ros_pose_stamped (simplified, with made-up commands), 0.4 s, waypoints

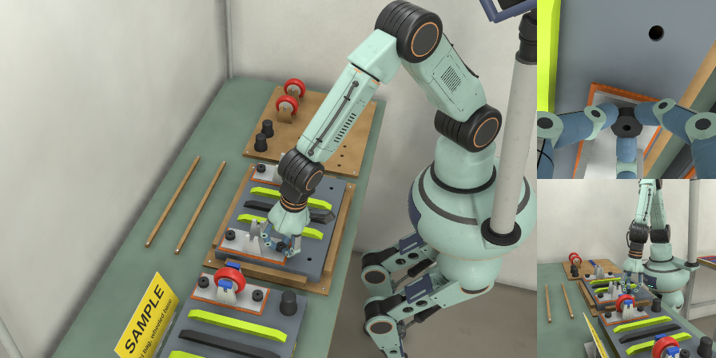R 403 267 52, 13 -3 -99, 44 90 3, 18, tips 0 -16 145, 14 8 145, -17 10 147. Base. Camera 384 1141 1074, 5 -73 -68, -100 -7 1
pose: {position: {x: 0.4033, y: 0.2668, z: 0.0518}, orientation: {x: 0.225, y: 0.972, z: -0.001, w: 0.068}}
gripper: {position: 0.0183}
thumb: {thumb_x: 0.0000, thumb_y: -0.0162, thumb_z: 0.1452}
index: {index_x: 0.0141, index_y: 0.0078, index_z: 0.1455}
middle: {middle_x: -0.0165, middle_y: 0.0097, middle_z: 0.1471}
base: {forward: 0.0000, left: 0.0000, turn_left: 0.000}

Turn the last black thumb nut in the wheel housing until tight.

pose: {position: {x: 0.4035, y: 0.2673, z: 0.0525}, orientation: {x: 0.479, y: 0.875, z: 0.022, w: 0.068}}
gripper: {position: 0.0032}
thumb: {thumb_x: 0.0000, thumb_y: -0.0030, thumb_z: 0.1386}
index: {index_x: -0.0061, index_y: -0.0003, index_z: 0.1346}
middle: {middle_x: 0.0044, middle_y: -0.0050, middle_z: 0.1329}
base: {forward: 0.0000, left: 0.0001, turn_left: 0.000}
